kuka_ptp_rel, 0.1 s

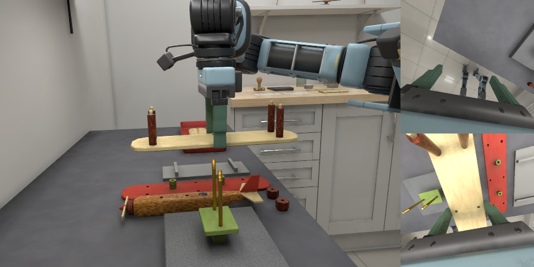R joints 134 52 -85 109 -79 101 72, 487 -258 156, 0 0 -100, -25 -97 0, 74. L joints 145 41 -90 112 -68 97 -108, 445 169 202, 0 0 -100, 0 -100 0, 110. Torso joints 323. Base. Camera 713 254 288, -35 -91 -22, -93 36 -3

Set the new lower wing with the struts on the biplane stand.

R: PTP_REL {A1 0.23, A2 -1.91, A3 0.26, A4 -1.01, A5 0.28, A6 0.22, A7 0.99}
R: GRIP(67.7)
